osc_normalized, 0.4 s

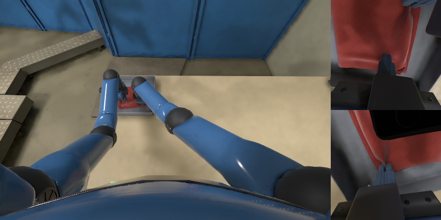R 603 136 827, 17 5 -98, 99 -2 17, 3. L 622 253 832, 8 -5 -100, -100 1 -8, 0. Base. Head 0 60. Camera 95 0 1614, 50 0 -87, 0 -100 0

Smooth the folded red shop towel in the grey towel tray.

[0.000, 0.000, 0.000, 0.000, 0.000, 0.000, 0.91, -0.038, 0.007, -0.014, 0.014, 0.000, 0.000, 0.93, 0.000, 0.000, 0.000, 0.000, 0.000]
